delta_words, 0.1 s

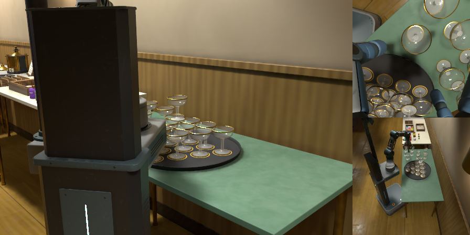R -277 273 1549, 0 100 0, 65 0 76, 105, tips 0 -62 158, 126 0 136, 0 62 158, -126 0 136. Base. Camera 1227, 0 26 97, 100 2 0

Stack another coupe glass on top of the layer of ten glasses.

R left 54 down 7 near 2 ccw 4t500499500i500500500m500501500r500500500 B500500500
